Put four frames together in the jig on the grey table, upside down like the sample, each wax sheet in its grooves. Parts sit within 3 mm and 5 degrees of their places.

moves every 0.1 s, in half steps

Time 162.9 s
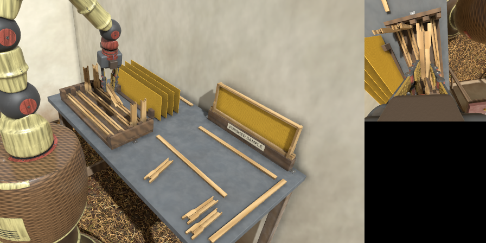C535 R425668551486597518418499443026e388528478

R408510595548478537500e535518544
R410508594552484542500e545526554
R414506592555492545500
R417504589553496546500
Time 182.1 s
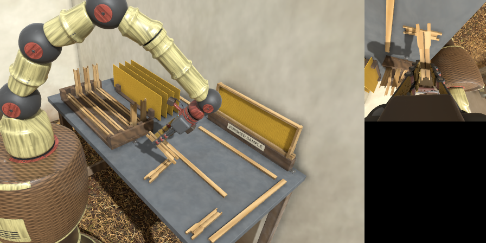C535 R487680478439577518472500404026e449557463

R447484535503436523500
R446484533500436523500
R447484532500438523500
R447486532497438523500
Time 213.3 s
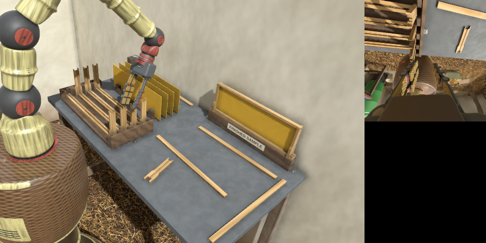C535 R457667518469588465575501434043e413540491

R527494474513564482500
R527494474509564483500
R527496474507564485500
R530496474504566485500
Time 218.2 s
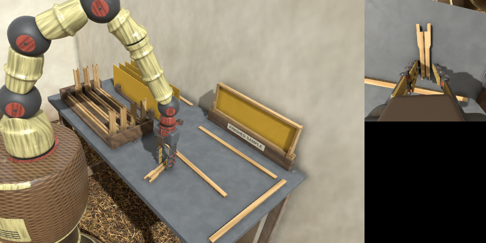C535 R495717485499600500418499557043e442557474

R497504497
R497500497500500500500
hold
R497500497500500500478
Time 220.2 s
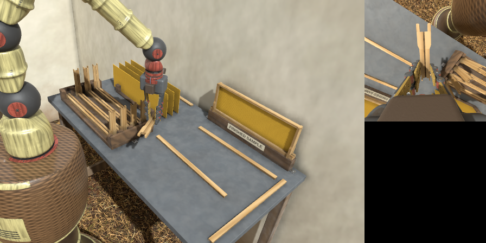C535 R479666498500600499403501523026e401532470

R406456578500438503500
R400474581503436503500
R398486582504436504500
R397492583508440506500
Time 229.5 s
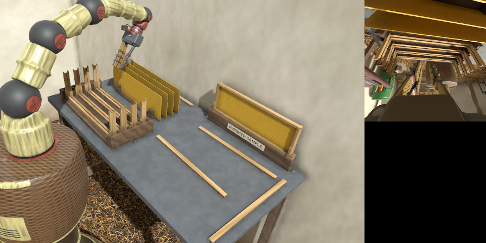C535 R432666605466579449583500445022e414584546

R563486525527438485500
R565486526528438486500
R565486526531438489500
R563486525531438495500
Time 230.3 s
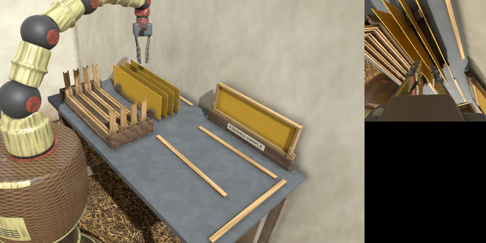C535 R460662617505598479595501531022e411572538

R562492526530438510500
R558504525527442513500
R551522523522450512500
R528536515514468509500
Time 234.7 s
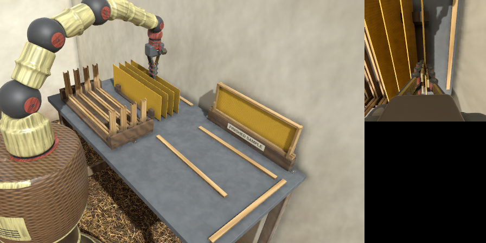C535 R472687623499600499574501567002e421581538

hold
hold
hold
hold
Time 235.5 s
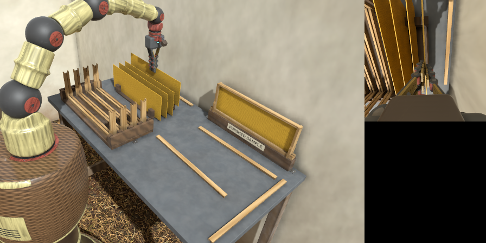C535 R472674623500600499574501567001e420576536

R492374491e490472490
R485372487e490470487
R473376476e483460480
R461378466501500501500e476450470
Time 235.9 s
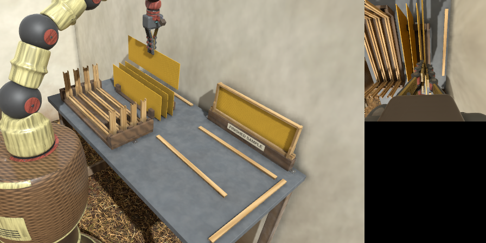C535 R468647619500600500574500567001e416565530

R443396447e464440454
R427420431e453438440
R413450420501500501500
R406478412
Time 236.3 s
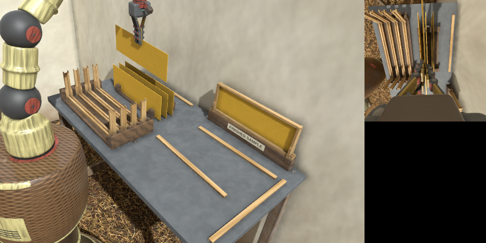C535 R452633605499600502574499567001e404549514

R405494411
R406502412499500504500
R416518420
R429532433
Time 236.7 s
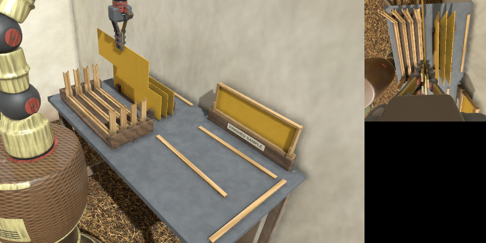C535 R434636587498600502574500567001e391540495

R458542460
R486540486
R499526499
R501508499501500501500
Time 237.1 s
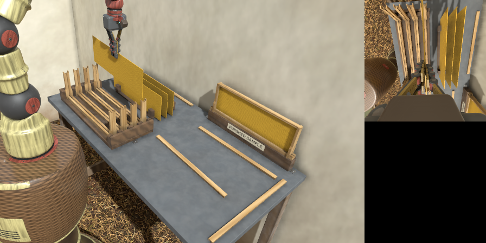C535 R430643584497600501574501567001e389540492

hold
hold
hold
hold
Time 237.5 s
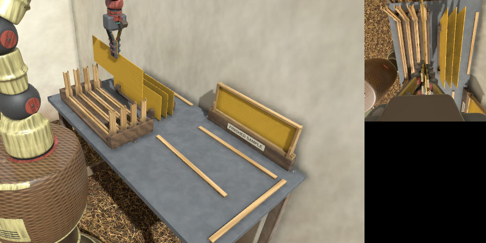C535 R430643584497600502574501567001e389539491

R501498501
R503498500
hold
hold
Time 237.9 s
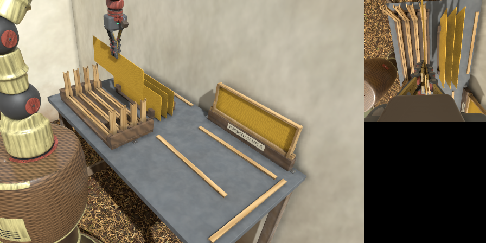C535 R430643584497600502574501567001e389540492

hold
hold
hold
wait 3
R500498497
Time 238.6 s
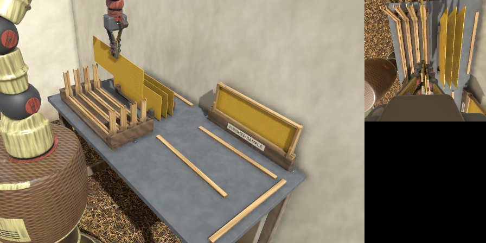C535 R430643584497600502574501567001e389540492

R500504497
R500508497
R500508497
R500506497
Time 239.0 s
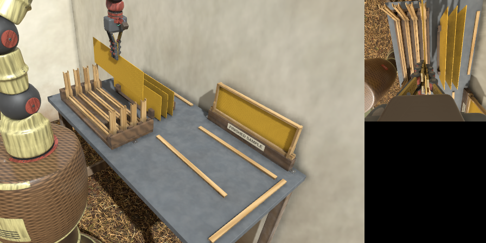C535 R430645584497600502574501567001e390540492

R501508496
R501508496
R501508496
R503506494
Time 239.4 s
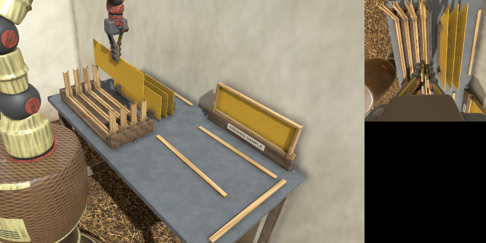C535 R431648584497600502574501567001e390540493

R503506494
R501506496
R499508496
R499508499
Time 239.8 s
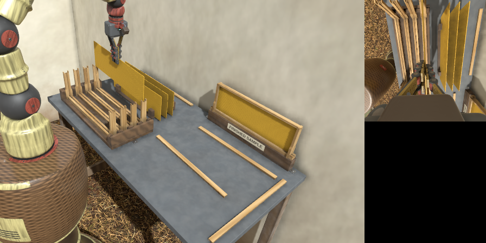C535 R431650583497600502574501567001e390541493

R499506499
R499506499
R499504499
hold
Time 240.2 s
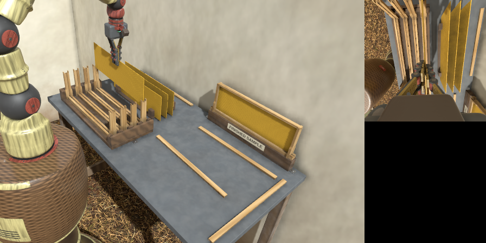C535 R431652583497600502574501567001e391541494

hold
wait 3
R499496496
hold
hold
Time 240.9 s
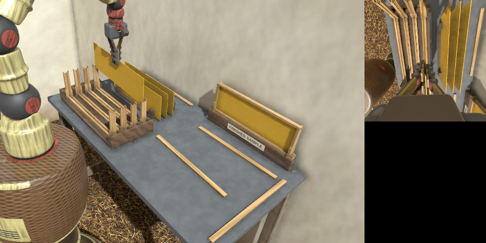C535 R431652583497600502574501567001e390541494

hold
R497508500499500499500
R496522501497500497500
R496528504497500497500
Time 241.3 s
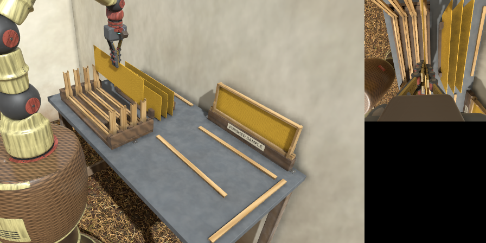C535 R430655584498600500574501567001e391542495

R497528503497498497500
R499538499
R499550496
R500556497
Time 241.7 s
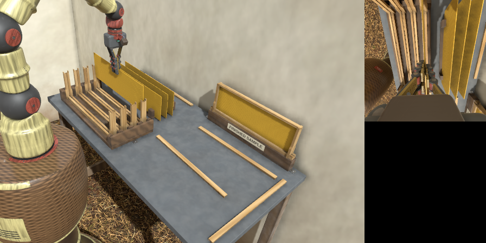C535 R430665584499600499574501568001e392545499

R499558499
R499558499
R500554497
R500536497
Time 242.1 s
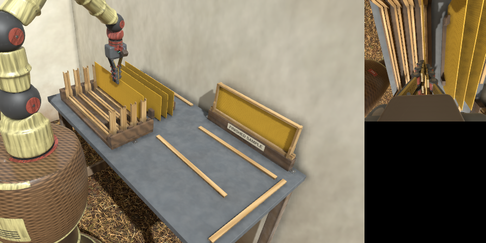C535 R430678584499600499574501568001e394549504

R499524496
R499516496
R500514497
R500506500
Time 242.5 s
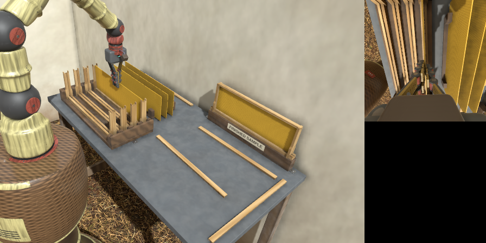C535 R430682584500600499574501568001e395551506

hold
R500498497
hold
R500498497500500500514
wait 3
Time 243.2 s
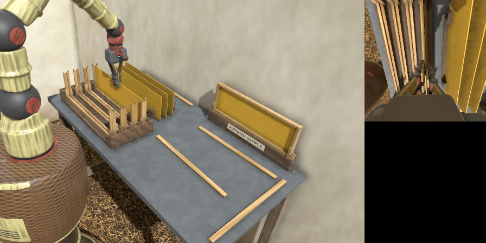C535 R430682584500600499574501568001e395551506

hold
hold
hold
hold
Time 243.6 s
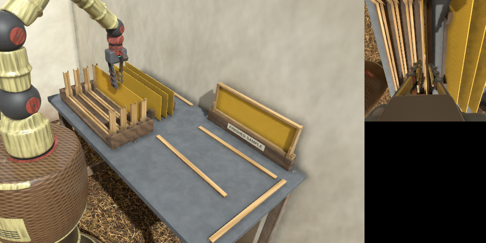C535 R430682584500600499574501568020e395551506

hold
hold
hold
hold
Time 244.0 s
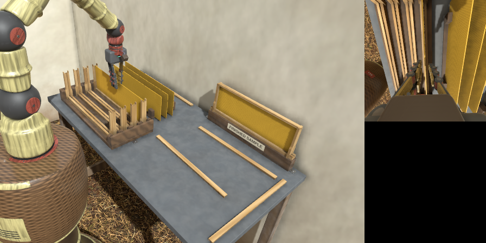C535 R430682584500600499574501568020e395551506

R500470497
R503444500500500500503
R522424520
R545426540
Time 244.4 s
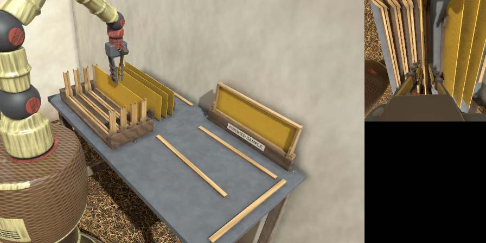C535 R432673586500600500574501568020e394548504

R573442566
R589462580500500500503
R595476586
R594480585
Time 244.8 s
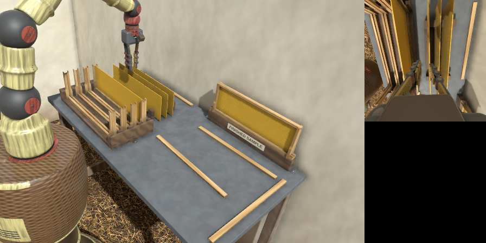C535 R449663602499600499574501568023e404554516

R585496576
R574512565
R543532539
R515538513
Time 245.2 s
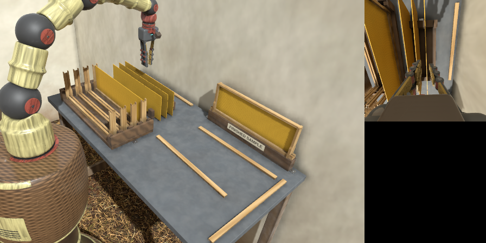C535 R465666616499600499574502568023e414566529

R499524499
R496504496
hold
hold
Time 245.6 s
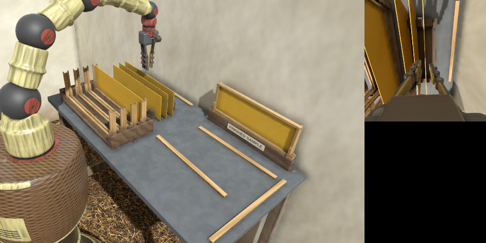C535 R465669616500600500574501568023e414567529

hold
hold
R496496499
R496496499
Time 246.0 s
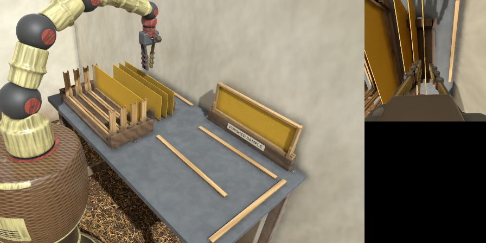C535 R465670616500600500574501568023e414567529

hold
hold
hold
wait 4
R496522499
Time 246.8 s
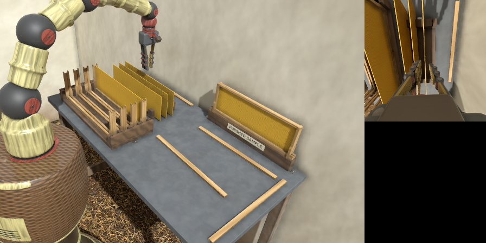C535 R465670617500600500574500568023e414567529

R496546499
R497564497
R499562499
R497550497
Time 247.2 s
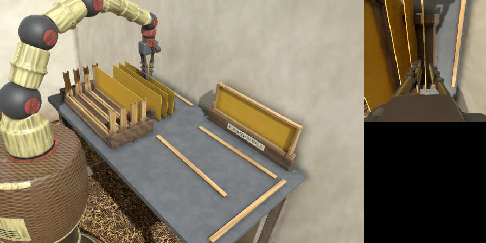C535 R465684616499600499574501568023e416572532

R499530499
R497512497
R497504497
hold
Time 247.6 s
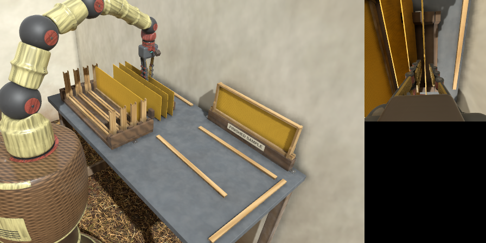C535 R465687616500600499574501568023e416574533

hold
R497496497500500500477
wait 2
R499496499
hold
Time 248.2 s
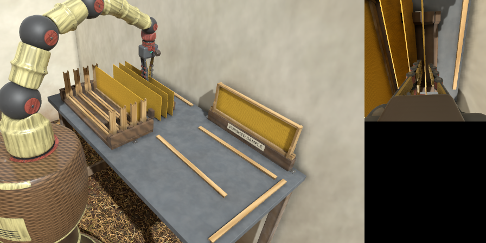C535 R465687616499600499574501568016e416574533

hold
hold
hold
hold
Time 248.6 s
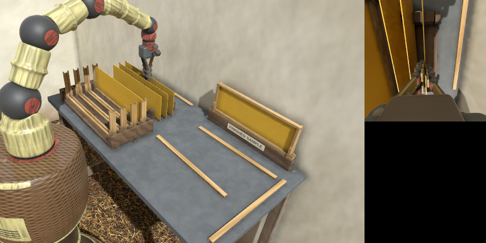C535 R465687617499600499574501567002e417574533

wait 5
R497496497
hold
hold
R497468497
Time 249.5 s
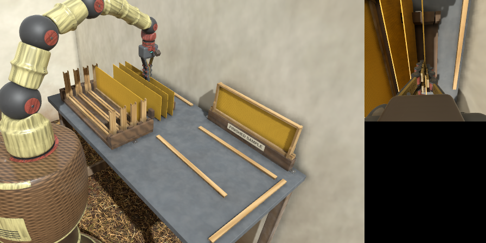C535 R465687616499600499574501567001e416574533

R497438497
R497402497
R494384494
R489370491
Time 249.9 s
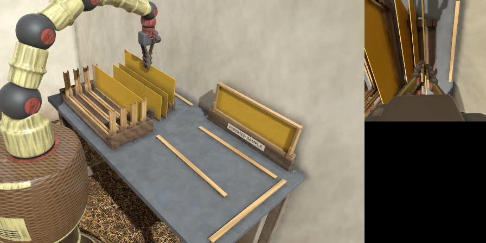C535 R464667616500600500574500568001e414566529

R482368484
R471370473
R458380460
R437400441501500501500
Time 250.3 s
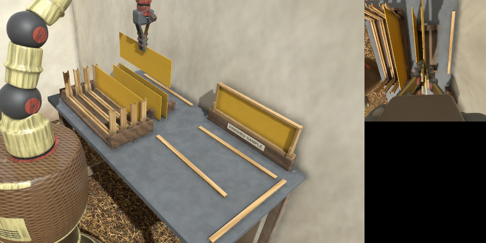C535 R458641610500600500574500567001e408554520

R420424427
R406454415500500503500
R402480411
R402498408499500504500
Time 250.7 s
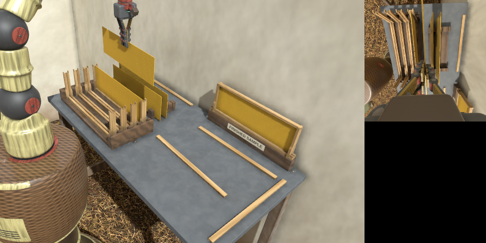C535 R438633592499600502574499567001e395541500

R404504410
R412516415500500503500
R425530428500500503500
R454540456
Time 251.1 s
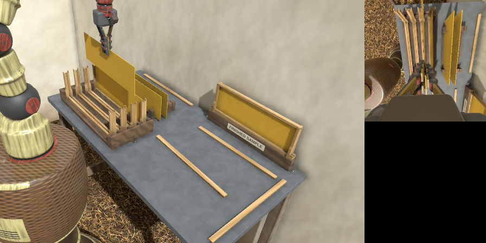C535 R420637575498600503574500567001e384535482

R482542484
R499528499
R503510500
hold
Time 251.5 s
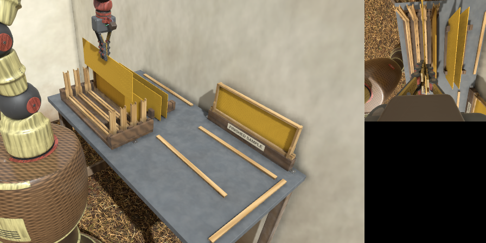C535 R420643575497600502574501567001e384536483

hold
R500494494
hold
R503498500
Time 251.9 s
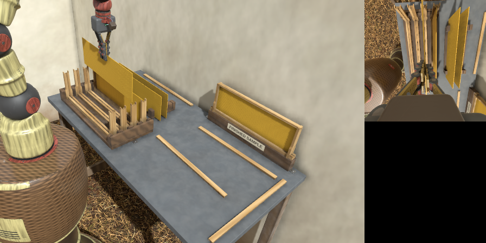C535 R420643575497600502574501567001e384536482

R504498499
hold
hold
R500496497
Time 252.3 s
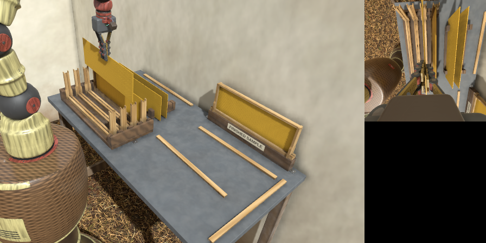C535 R420643575497600502574501567001e384536482

hold
hold
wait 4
R500498497
R501504499
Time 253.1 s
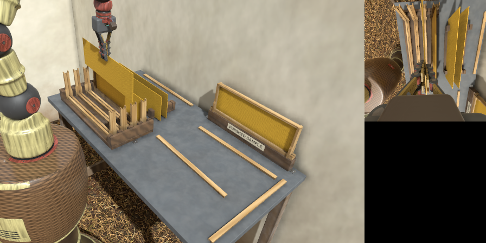C535 R420643575497600502574501567001e384536482

R501508499
R501508499
R500506497
R501508496
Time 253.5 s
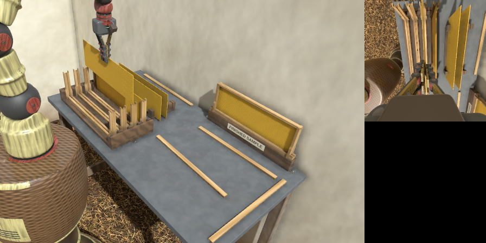C535 R420646575497600502574501567001e384536483

R501508496
R503508494
R503508494
R503506494
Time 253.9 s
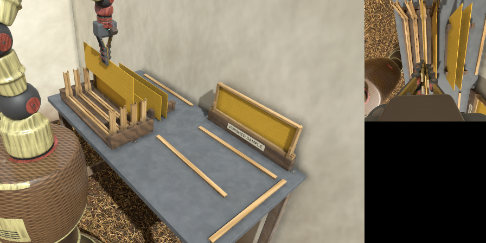C535 R421648574497600502574501567001e384537484

R501506496
R500508497
R499508499
R499508499
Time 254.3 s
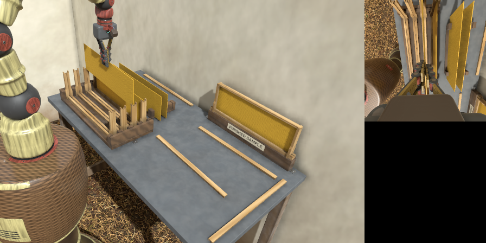C535 R421650574497600502574501567001e385537484

R499506499
hold
hold
R500498497
R499510499499500499500
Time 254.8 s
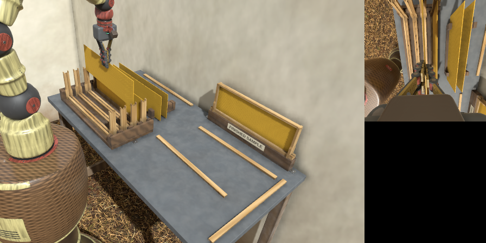C535 R421652574497600502574501567001e385537485

R497522503
R496528504497500497500
R497530503497500497500
R499538499
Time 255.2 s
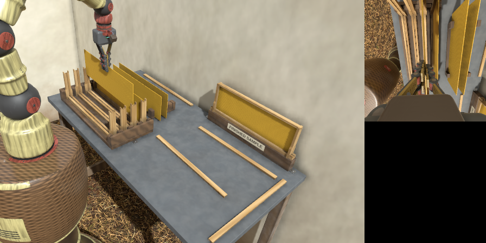C535 R420658576499600500574501567001e386539489

R499548496
R499556496
R500558497
R501558499
